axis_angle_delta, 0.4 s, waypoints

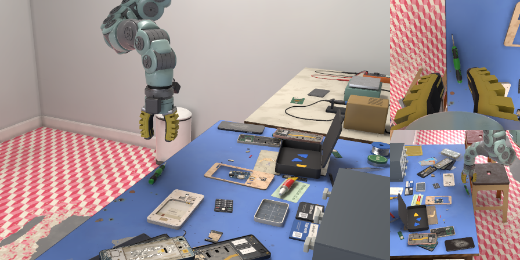R 338 -168 105, 0 -1 -100, 98 18 0, 36. Camera 824 -1044 472, -38 86 -33, 91 41 3

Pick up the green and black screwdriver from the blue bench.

position: 0.2 -0.3 -1.3; rotation: -0.59 -0.50 0.63 0.1; gripper: 2.4
